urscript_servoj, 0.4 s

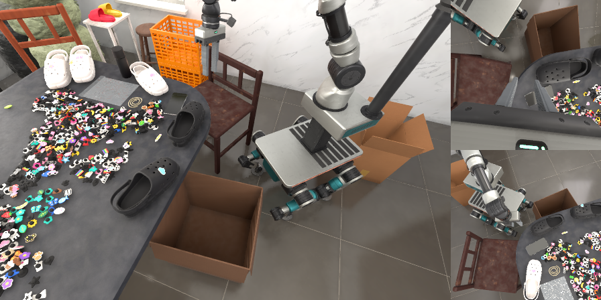R joints 25 28 -12 79 17 73 22, 508 -261 916, 12 14 -98, 88 45 17, 45. Torso joints 17. Camera 810 504 1438, -28 -54 -79, -90 43 2
servoj([0.4372, 0.4911, -0.2089, 1.3778, 0.2903, 1.2788, 0.3820])
rq_move(165)
set_torso([0.017])

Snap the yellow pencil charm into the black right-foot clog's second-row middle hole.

servoj([0.3532, 0.7683, -0.2369, 0.9964, 0.5194, 1.3617, 1.1092])
rq_move(185)
